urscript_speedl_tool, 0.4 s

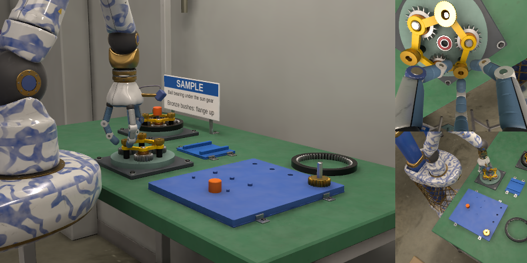R -182 328 1367, -1 100 1, -56 0 -83, 34, tips 0 -25 147, 22 13 147, -21 12 147. Base. Camera 1223, 0 22 98, 100 0 0

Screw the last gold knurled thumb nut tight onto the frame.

speedl(in_tool([0.000, 0.000, 0.001, 0.00, 0.00, 0.27]), a=5)
rq_move(221)
set_thumb([0.000, 0.022, 0.000])
set_index([-0.022, -0.011, 0.000])
set_middle([0.017, -0.008, 0.000])
set_base([0.000, 0.000, 0.000])
